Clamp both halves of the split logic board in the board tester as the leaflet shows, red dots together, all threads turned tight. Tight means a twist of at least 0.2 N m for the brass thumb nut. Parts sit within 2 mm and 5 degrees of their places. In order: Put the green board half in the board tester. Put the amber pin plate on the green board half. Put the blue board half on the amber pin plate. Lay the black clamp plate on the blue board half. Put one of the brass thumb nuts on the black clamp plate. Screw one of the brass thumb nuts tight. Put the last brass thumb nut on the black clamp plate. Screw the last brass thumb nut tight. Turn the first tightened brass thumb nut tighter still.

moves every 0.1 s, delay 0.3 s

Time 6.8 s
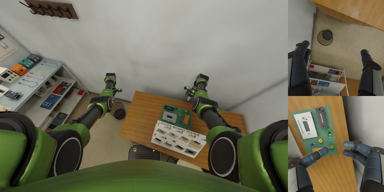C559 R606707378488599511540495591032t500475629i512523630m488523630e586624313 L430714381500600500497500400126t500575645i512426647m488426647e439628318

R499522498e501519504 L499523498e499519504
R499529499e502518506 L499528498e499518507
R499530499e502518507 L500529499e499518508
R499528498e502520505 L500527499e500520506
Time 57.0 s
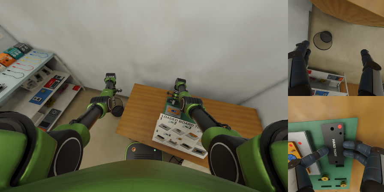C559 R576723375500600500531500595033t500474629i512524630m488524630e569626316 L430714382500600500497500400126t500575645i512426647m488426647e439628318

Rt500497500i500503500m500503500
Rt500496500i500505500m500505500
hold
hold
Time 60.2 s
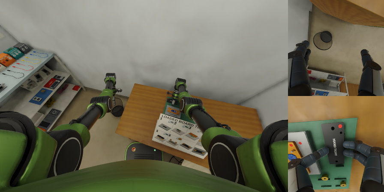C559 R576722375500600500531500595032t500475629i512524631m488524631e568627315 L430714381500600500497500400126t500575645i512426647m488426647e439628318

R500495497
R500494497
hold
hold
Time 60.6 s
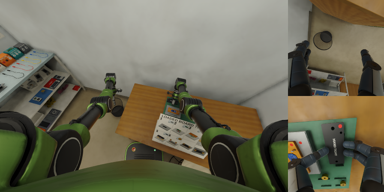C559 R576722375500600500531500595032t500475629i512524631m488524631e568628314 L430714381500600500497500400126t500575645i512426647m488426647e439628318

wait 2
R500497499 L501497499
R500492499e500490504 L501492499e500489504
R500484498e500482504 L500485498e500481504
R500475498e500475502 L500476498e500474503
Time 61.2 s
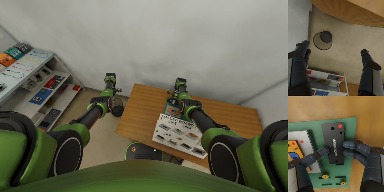C559 R576721375500600500531500595032t500475629i512524631m488524631e568629313 L430714381500600500497500400126t500575645i512426647m488426647e439628318

R500468498e499475499 L500469498e500470503
R499466498e499474499 L500466498e500468505
R499467498e499472501 L500466498e499466506
R499469498e500469503 L500468498e499466506
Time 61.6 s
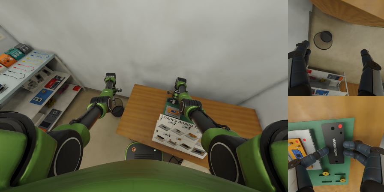C559 R576720375500600500531500595032t500475629i512524631m488524631e568628313 L430713381500600500497500400126t500575645i512426647m488426647e439627317

R500470499e500468504 L500469498e500467505
R500470499e500468504 L500470498e500468504
R500470498e500468504 L500470497e500468504
R500470498e500468504 L500470497e500468504
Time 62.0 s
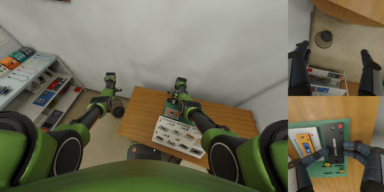C559 R576719375500600500531500595032t500475629i512524631m488524631e568629312 L430712382500600499497499400126t500575645i512426647m488426647e439627318

R500472498e501467505 L500471497e500469503
R500477498e501464509 L500476497e500468504
R500484499e501471509 L500484498e500475504
Re501482507 L500492498e500484505
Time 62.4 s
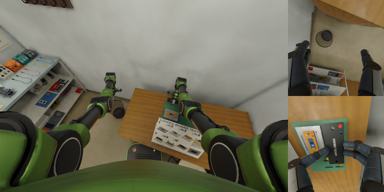C559 R576719375500600500531500595032t500475629i512524631m488524631e568629312 L430712382500600499497499400126t500575645i512426647m488426647e439627318

Le500494504
hold
hold
hold
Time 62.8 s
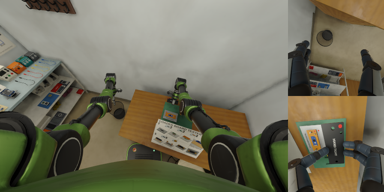C559 R576721375500600500531500595032t500475629i512524631m488524631e568628314 L430714381500600500497500400126t500575645i512426647m488426647e439628318

hold
R499502491
R499508484
R498517471
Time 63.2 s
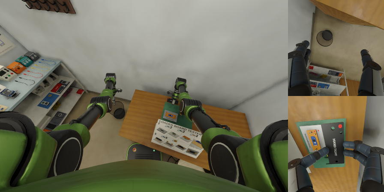C559 R576721375500600500531500595032t500475629i512524631m488524631e568628314 L430714381500600500497500400126t500575645i512426647m488426647e439628318

R498525462499501499500
R497531453
R496534450499501500500
R496534450499501500500
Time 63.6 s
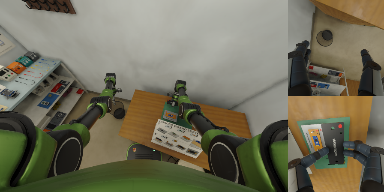C559 R575726367500600500531500595032t500475629i512524631m488524631e567636305 L430714381500600500497500400126t500575645i512426647m488426647e439628318

R496532456
R498527468499501500500
R498521480
R499512491
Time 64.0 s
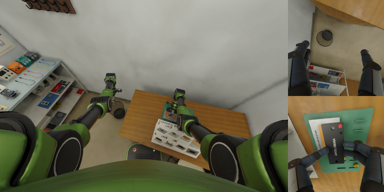C559 R574738351501600498533501595032t500475629i512524631m488524631e565644292 L430714382500600500497500400126t500575645i512426647m488426647e439628318

R499505496
hold
hold
hold
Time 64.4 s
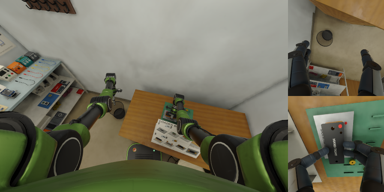C559 R574744346500600498533502594032t500475629i512524631m488524631e565645290 L430714382500600500497500400126t500575645i512426647m488426647e439628318

hold
Rt500510496i500491496
hold
hold
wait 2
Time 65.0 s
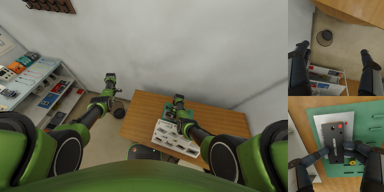C559 R574744346500600498533502594032t500475629i512524631m488524631e565645290 L430714382500600500497500400126t500575645i512426647m488426647e439628318

hold
hold
R501499499
R501499500
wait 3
R499500499
R499501500
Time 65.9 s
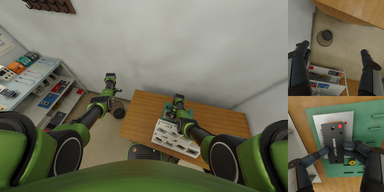C559 R574744347500600498533502594032t500475629i512524631m488524631e565645290 L430714381500600500497500400126t500575645i512426647m488426647e439628318

R499503500
R500503500
R500504499499500501500
R500504499
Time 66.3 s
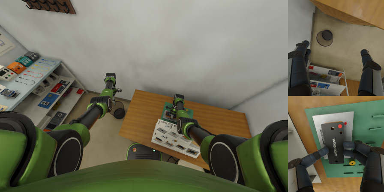C559 R574744347500600498533502594032t500475629i512524631m488524631e565645291 L430714382500600500497500400126t500575645i512426647m488426647e439628318

R500505499
R500506499
R500507499
R500506499
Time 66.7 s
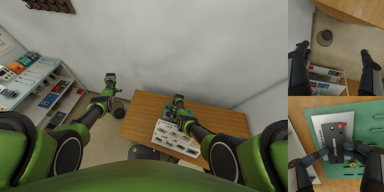C559 R574746347500600497533503594032t500475630i512524631m488524631e566643294 L430714382500600500497500400126t500575645i512426647m488426647e439628318

R500505499
R500503499
hold
Rt500508496i500494497m500494498
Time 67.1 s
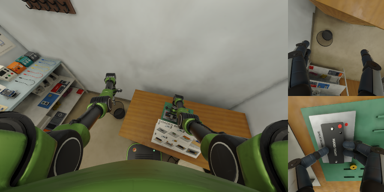C559 R574749347499600497533503594032t500474630i512524631m488524631e567641297 L430714382500600500497500400126t500575645i512426647m488426647e439628318

Rt500503499i500498499m500498500
Rt500499500i500501500m500501500
Rt500498500i500503500m500503500
Rt500496500i500504500m500504500
Rt500495500i500505500m500505500
R500499498
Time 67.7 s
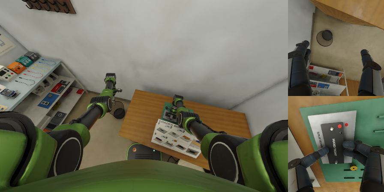C559 R574749347500600497533503594033t500474630i512524631m488524631e567641298 L430714382500600500497500400126t500575645i512426647m488426647e439628318

hold
hold
hold
R500491499t500501500
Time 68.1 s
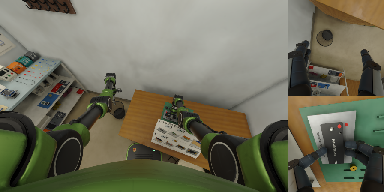C559 R574749347499600497533503594043t500469630i512529631m488529631e567641298 L430714381500600500497500400126t500575645i512426647m488426647e439628318

R501482499501498500500t500504500i500496500m500496500
R507476500501488500500t500505500i500495500m500495500
R514475502501476499500t500502499i500499499m500499499
R524482506500460499500t500505498i500497499m500496499
R530490510500449499500t500502500i500499500m500499500
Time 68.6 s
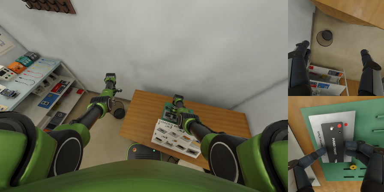C559 R574746347499600497532503595040t500471630i512527631m488527631e566644293 L430714381500600500497500400126t500575645i512426647m488426647e439628318

R535497511500441500500t500504499i500497500m500497500
R537499512500439500500t500499501i500501501m500500501
R538499510500438500500t500499501i500500501
R537499510501437499500m500501500
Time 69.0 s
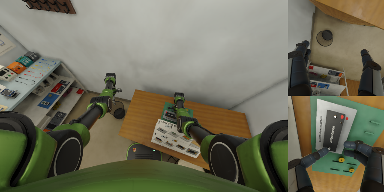C559 R582741350501600498486502599033t500475629i512525630m488524630e565644294 L430714382500600500497500400126t500575645i512426647m488426647e439628318

R537499510501437499500
R537499510501437499500
R538499511501438499500
R538499511501437500500
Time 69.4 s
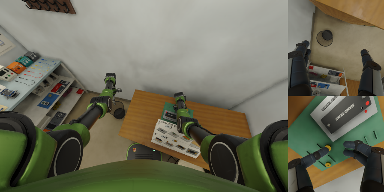C559 R595741354500600499423501564033t500474630i512525631m488524631e565646288 L430714381500600500497500400126t500575645i512426647m488426647e439628318

R538500511501437500500
R537499511501438500500
R534500510502443500500
R531499510502449500500
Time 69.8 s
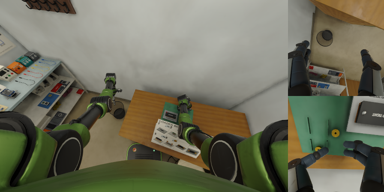C559 R608741358500600499400500495033t500474630i512525631m488525630e568649281 L430714382500600500497500400126t500575645i512426647m488426647e439628318

R526502508502459499500
R520508506502470499500
R513510503502482499500
R506507501501491500500
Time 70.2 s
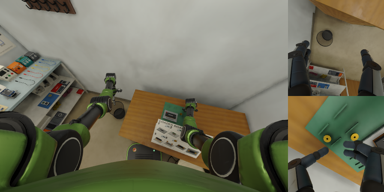C559 R619741362499600499425499434033t500474630i512525631m488525630e572649280 L430714382500600500497500400126t500575645i512426647m488426647e439628318

R502502500
hold
hold
hold
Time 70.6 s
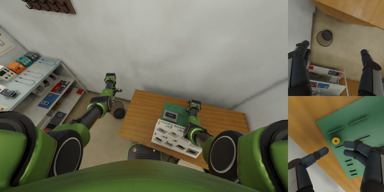C559 R623744363500600500440500420033t500474630i512525631m488525630e575647282 L430714382500600500497500400126t500575645i512426647m488426647e439628318

hold
hold
R500505499
R500511500
R500519500
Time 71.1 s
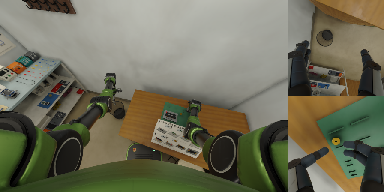C559 R623744363500600500441500419033t500474630i512525631m488525630e575647282 L430714382500600500497500400126t500575645i512426647m488426647e439628318

R500522501
R499520500
R499515499
R500511499
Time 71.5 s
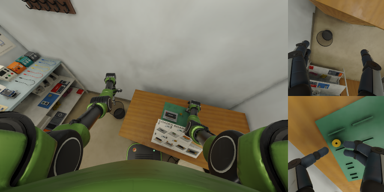C559 R623750364500600500441500420033t500474630i512525631m488525630e578645287 L430714382500600500497500400126t500575645i512426647m488426647e439628318

R500508499
R499504499
R499501498
hold
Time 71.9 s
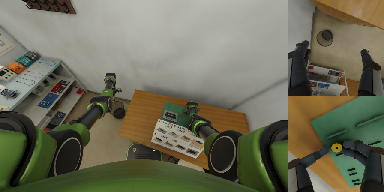C559 R623755364500600500441500420033t500474630i512525631m488525630e582640294 L430714382500600500497500400126t500575645i512426647m488426647e439628318

hold
hold
Rt500504500i500495500m500496500
Rt500505500m500495500
Rt500505500i500494500m500495500
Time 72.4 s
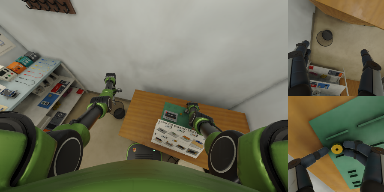C559 R623756364500600500441500420033t500474630i512525631m488525630e583639296 L430714382500600500497500400126t500575645i512426647m488426647e439628318

Rt500505500i500494500m500495500
Rt500505500i500494500m500495500
Rt500505500i500494499m500495500
Rt500500499i500500499m500495500
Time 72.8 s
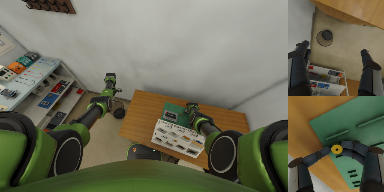C559 R623756364500600500441500420022t500480630i512518631m488519630e583639296 L430714382500600500497500400126t500575645i512426647m488426647e439628318

Rt500501499i500498499m500499500
Rt500505497i500496498m500498498
Rt500508497i500494498m500497498
Rt500507497m500496498
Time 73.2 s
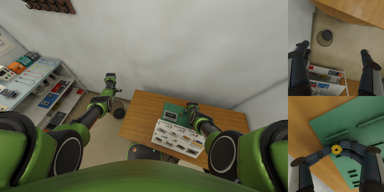C559 R623756364500600500441500420018t500481630i512517631m488516631e583639296 L430714382500600500497500400126t500575645i512426647m488426647e439628318

hold
Ri500494497
hold
hold
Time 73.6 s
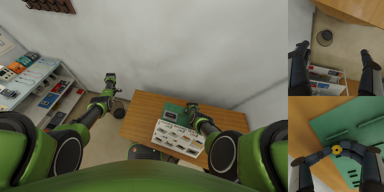C559 R623756364500600500441500420016t500483629i512516631m488516631e583639296 L430714382500600500497500400126t500575645i512426647m488426647e439628318

hold
hold
R499496498
Rm500495497
Rt500506497m500494497
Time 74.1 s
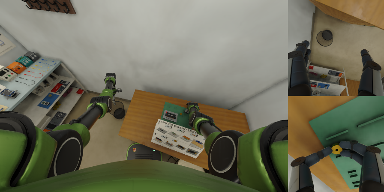C559 R623756364500600500441500420016t500483629i512516631m488516631e583639296 L430714382500600500497500400126t500575645i512426647m488426647e439628318

R499497498500499500500
hold
hold
L500498499
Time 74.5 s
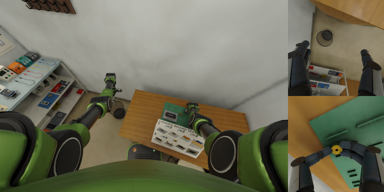C559 R623755364500600500441500419016t500483629i512516631m488516631e582640294 L430714382500600500497500400126t500575645i512426647m488426647e439628318

R500494499e501493504 L500494499e500492503
R500489499e501488504 L500489498e500487503
R500485499e501484503 L500486498e500483503
R499488498e501488502 Le500486503
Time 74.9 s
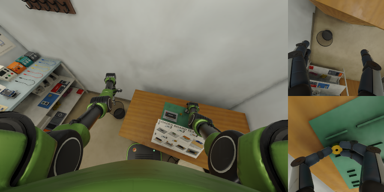C559 R623755363500600500441500419016t500483629i512516631m488516631e582640294 L430713382500600500497500400126t500575645i512426647m488426647e439628318

Re500493502
L500498498
hold
hold
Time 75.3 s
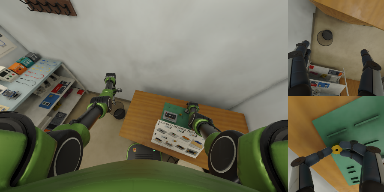C559 R623755364500600500441500419016t500483629i512516631m488516631e582640294 L430714382500600500497500400126t500575645i512426647m488426647e439628318

hold
R500490498
R499482498
R497473497500501500500
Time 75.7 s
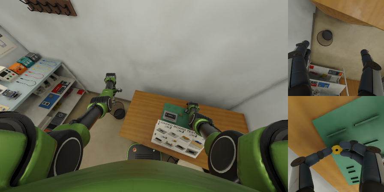C559 R623755364500600500441500419016t500483629i512516631m488516631e582640294 L430714381500600500497500400126t500575645i512426647m488426647e439628318

R493468496500502500500
R482471494500504500500
R469477492500507500500i500493497m500493496
R455487489500510501500t500507497m500492495 L499499499
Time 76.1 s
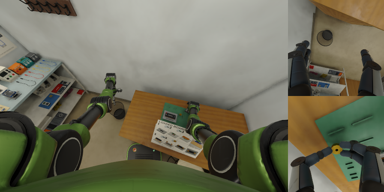C559 R622748363500600500440500420016t500483629i512516631m488516631e576646285 L430714381500600500497500400126t500575645i512426647m488426647e439628318

R445493487500512501500
R440498486500513501500
R439499485500514501500
R439500486501514501500
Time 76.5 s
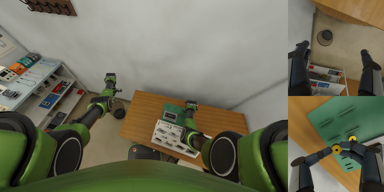C559 R609742360499600500433500426016t500483629i512516631m488516630e567651274 L430714382500600500497500400126t500575645i512426647m488426647e439628318

R439500485501514502500t500506497i500494497m500493496
R439500486501513502500t500507497i500493497
R440500485500513502500
R444503486500513501500
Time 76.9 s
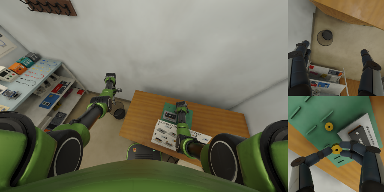C559 R588742356499600501422500438016t500483629i512516631m488516630e560654265 L430714382500600500497500400126t500575645i512426647m488426647e439628318

R450506488500512501500m500492495
R465512491500508501500
R479515495t500506498i500494498m500493496
R492511498500502501500t500505498i500495498m500494496
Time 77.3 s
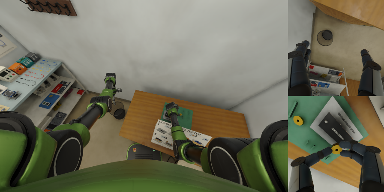C559 R569743351498600502413499451016t500483629i512516631m488516630e557655261 L430714382500600500497500400126t500575645i512426647m488426647e439628319

R497506499
Rt500505498
hold
hold
